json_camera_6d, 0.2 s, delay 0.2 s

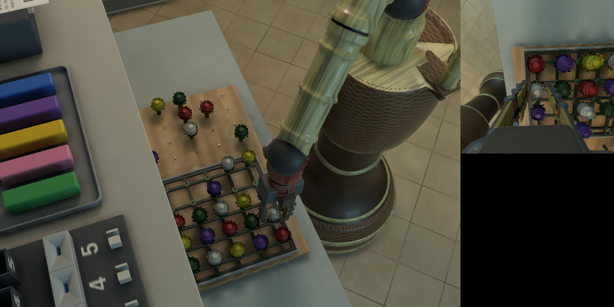R 108 146 1292, -2 51 86, -94 28 -20, 42. Camera 1272, 2 -51 -86
{"arm": {"position": [0.108, 0.146, 1.292], "rotation": [0.344, 0.811, -0.473, -0.939, 0.284, -0.196], "gripper": 0.042}}

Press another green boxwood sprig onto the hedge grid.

{"arm": {"position": [0.098, 0.093, 1.279], "rotation": [0.344, 0.812, -0.472, -0.939, 0.284, -0.195], "gripper": 0.042}}
